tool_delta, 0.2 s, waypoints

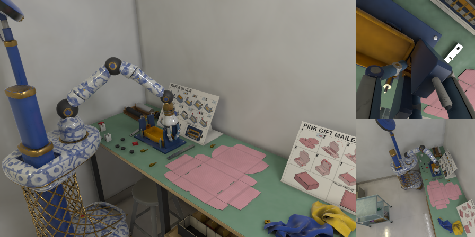R -81 850 1544, 5 100 -3, 68 -6 -73, 24, tips 0 -27 147, 14 8 149, -14 8 149. Base. Camera 915, -2 43 90, 100 6 0

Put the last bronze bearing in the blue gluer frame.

R500500502500500500498t500501500i499500500m501500500 B500500500
